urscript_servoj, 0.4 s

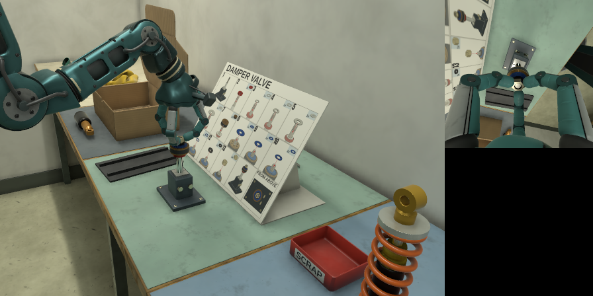R joints -15 4 109 -16 -77 -157, 451 67 150, 0 0 -100, -99 17 0, 19, tips 0 -18 137, 15 9 137, -16 9 136. Torso joints 813. Base. Camera 129 -654 501, 47 77 -42, 86 -51 3
servoj([-0.2588, 0.0682, 1.9082, -0.2795, -1.3384, -2.7427])
rq_move(222)
set_thumb([0.000, -0.018, 0.137])
set_index([0.015, 0.009, 0.137])
set_middle([-0.016, 0.009, 0.136])
set_torso([0.813])
set_base([0.000, 0.000, 0.0000])

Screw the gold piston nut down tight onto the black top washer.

servoj([-0.3554, 0.1646, 1.7808, -0.6554, -1.6582, -2.0567])
rq_move(254)
set_thumb([0.000, -0.011, 0.132])
set_index([0.006, 0.003, 0.130])
set_middle([-0.006, 0.004, 0.130])
set_base([0.000, 0.000, 0.0001])
